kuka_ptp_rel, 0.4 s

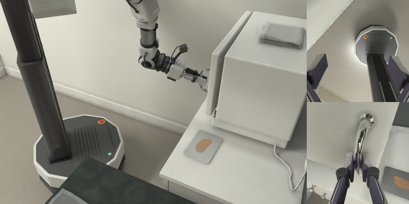R joints 112 53 113 -15 72 -21, 534 -565 996, 83 -43 -37, -45 -89 1, 11. L joints 141 0 126 0 -16 0, 448 247 1085, 0 0 -100, 0 -100 0, 96. Torso joints 810. Camera 92 -1403 1642, 22 75 -63, 95 -30 -2

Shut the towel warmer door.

R: PTP_REL {A1 -0.01, A2 -0.43, A3 -2.11, A4 0.97, A5 -1.90, A6 0.90}
R: GRIP(27.7)
L: PTP_REL {A1 0.03, A2 -0.13, A3 0.06, A4 0.25, A5 0.05, A6 -0.16}
